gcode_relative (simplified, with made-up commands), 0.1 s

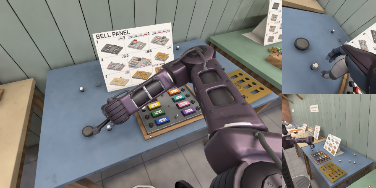R 436 -12 62, 0 -1 -100, 97 23 0, 33, tips 13 16 105, 20 62 105, 5 62 105, -8 34 56, -18 33 50. Base. Camera 124 -29 560, 61 -24 -76, -36 -93 0

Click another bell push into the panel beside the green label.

G91 G1 X-0.5 Y2.5 Z-2.1 A0.0 B0.0 C0.3 S32.9
